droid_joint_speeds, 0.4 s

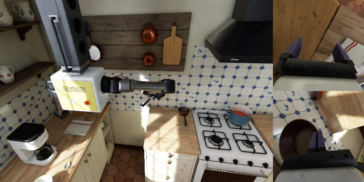R joints 68 79 -107 118 15 -68 13, 429 -505 322, 53 -48 -70, -61 35 -71, 3. L joints 4 19 -19 86 25 -79 119, 419 243 79, 6 -12 -99, -97 -24 -3, 94. Torso joints 719. Base. Camera -822 -553 1178, 83 17 -53, 17 -98 -5

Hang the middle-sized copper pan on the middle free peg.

[0.10, -0.14, 0.40, 0.35, 0.33, -0.36, 0.77, 1.00, 0.00, 0.00, 0.00, 0.00, 0.00, 0.00, 0.00, 0.00, 0.001, 0.000, 0.000, 0.000]
